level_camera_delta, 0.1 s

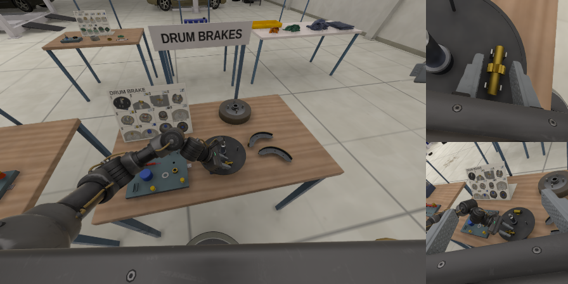R 335 104 225, -67 29 69, 74 23 63, 110. L 63 583 343, 68 72 14, 20 0 -98, 35. Base. Head -1 51. Camera 643, 0 78 63, 100 0 0

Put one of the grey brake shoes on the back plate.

R500500500 L500496500500500500500 B500500500
